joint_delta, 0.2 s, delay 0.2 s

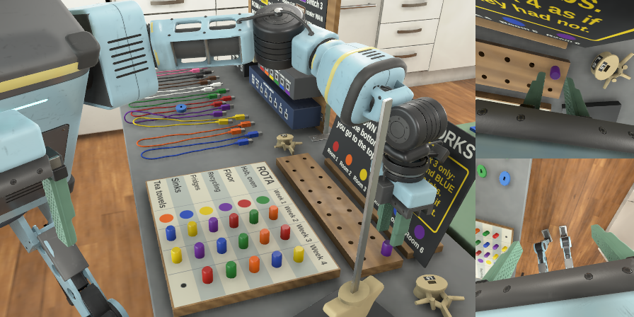R joints 151 27 -95 94 -64 96 -113, 492 -109 1043, 0 0 -100, 0 -100 0, 110. L joints -48 131 64 66 104 -76 74, 612 442 809, 0 0 -100, 87 -49 0, 30. Torso joints 327. Base. Camera 831 -164 1307, -60 62 -51, 72 69 -1

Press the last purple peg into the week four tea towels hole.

R500500500500500500500500 L490503498496499511499500 B500500500
